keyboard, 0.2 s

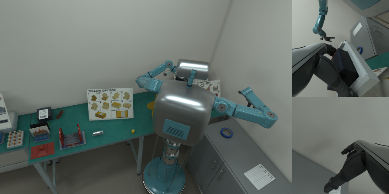R 952 1134 1131, 8 98 -16, 99 -6 11, 69, tips 15 -11 123, 15 104 124, 6 44 74. L 407 1096 1418, 42 89 17, -72 22 65, 96, tips 15 24 117, 21 -112 119, 4 -110 123. Base. Camera 1472, 4 68 74, 100 -6 0

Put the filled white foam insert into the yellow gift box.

B -8 -3 1.3
